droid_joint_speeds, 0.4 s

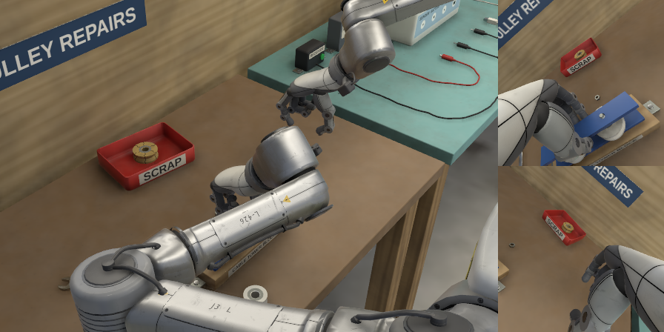R joints 109 79 -115 111 -103 39 -127, 600 -271 130, 1 1 -100, 99 16 1, 32, tips 14 18 124, 17 84 126, 6 47 80, -11 43 71. L joints 74 33 -76 124 42 -99 102, 562 -21 75, -2 0 -100, -100 -1 2, 27, tips 15 -29 134, 26 -72 135, 7 -73 135, -11 -47 60. Torso joints 670. Base. Camera 12 628 861, 50 -61 -61, -77 -64 1

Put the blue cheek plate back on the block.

[0.00, 0.00, 0.00, 0.00, 0.00, 0.00, 0.00, 0.83, 0.004, 0.012, 0.002, 0.003, -0.023, 0.002, 0.000, 0.000, 0.000, 0.000, 0.000, 0.000, -0.02, -0.01, -0.02, 0.00, -0.03, 0.01, 0.01, 0.88, 0.000, 0.000, 0.000, 0.000, 0.000, 0.000, 0.000, 0.000, 0.000, 0.000, 0.000, 0.000, 0.000, 0.000, 0.000, 0.000]
